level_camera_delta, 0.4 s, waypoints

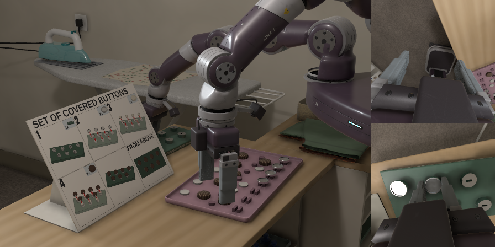R -122 683 1839, -19 97 13, 54 -1 84, 33. L 57 464 986, 0 100 0, -33 0 95, 94. Base. Camera 1503, 0 33 94, 100 0 0

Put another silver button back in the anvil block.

R500503500500501500492 L500500500500500500500 B500500500
